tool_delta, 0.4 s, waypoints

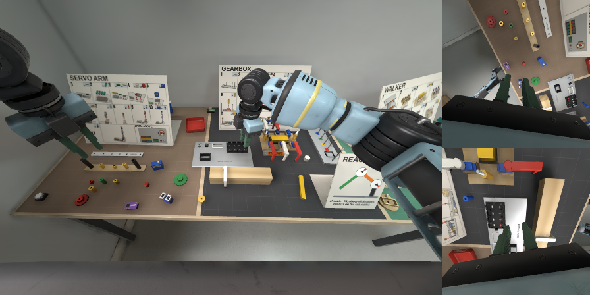R 88 397 378, 1 100 0, 26 0 -97, 24. L -328 280 238, 1 100 0, 60 -1 80, 24. Base. Head 0 49. Camera 1306, 0 76 66, 100 0 0

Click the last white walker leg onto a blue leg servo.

R454526505501500426500 L500500500 B500500500
